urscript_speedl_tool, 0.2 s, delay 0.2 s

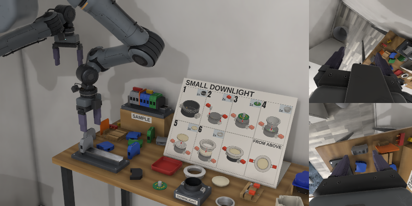R -253 634 1408, 0 100 0, 55 0 84, 70. L -368 439 1622, 0 100 0, 98 0 -20, 94. Base. Camera 707, 0 36 93, 100 0 0

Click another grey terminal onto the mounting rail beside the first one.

speedl(in_tool([0.000, 0.000, 0.000, 0.00, 0.00, 0.00]), a=5) # right
rq_move(65) # right
speedl(in_tool([0.000, 0.000, 0.000, 0.00, 0.00, 0.00]), a=5) # left
rq_move(0) # left
set_base([0.000, 0.000, 0.00])
